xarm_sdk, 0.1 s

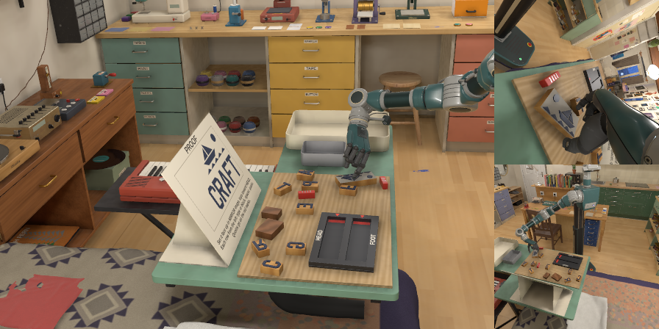R 136 -642 916, 40 -14 -90, 38 93 2, 41, tips 15 8 125, 15 85 125, 6 44 75, -10 40 66, -22 39 59. Base. Camera 1283 646 1762, -46 -78 -43, -84 54 -6
arm.set_servo_cartesian([135.7, -642.4, 915.8, 178.7, 25.2, 157.3])
arm.set_gripper_position(364)
arm.move_thumb(15.4, 8.4, 124.7)
arm.move_index(15.3, 85.4, 125.5)
arm.move_middle(6.3, 43.6, 74.6)
arm.move_ring(-9.7, 39.8, 66.2)
arm.move_little(-21.7, 39.2, 59.4)
base.move(0.0, 0.0, 0.0)

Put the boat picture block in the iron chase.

arm.set_servo_cartesian([127.2, -630.9, 917.3, 178.6, 25.3, 157.2])
arm.set_gripper_position(365)
arm.move_thumb(15.3, 9.1, 124.7)
arm.move_index(15.4, 85.6, 125.5)
arm.move_middle(7.0, 43.6, 74.2)
arm.move_ring(-9.7, 39.7, 66.2)
arm.move_little(-21.5, 39.2, 59.3)
base.move(-0.1, 0.0, 0.0)
